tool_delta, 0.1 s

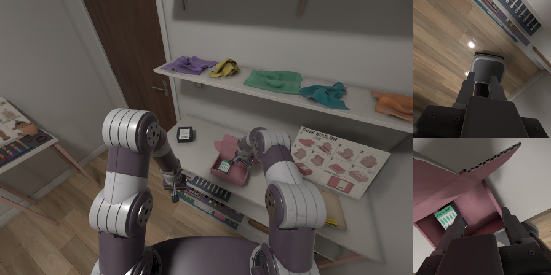R 216 733 519, 14 98 14, 67 1 -74, 74. L -135 690 335, 0 100 4, 100 0 1, 30. Base. Camera 858, 0 70 72, 100 0 0

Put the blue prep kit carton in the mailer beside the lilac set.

R517558498495498520500 L500500500500500500500 B500500500
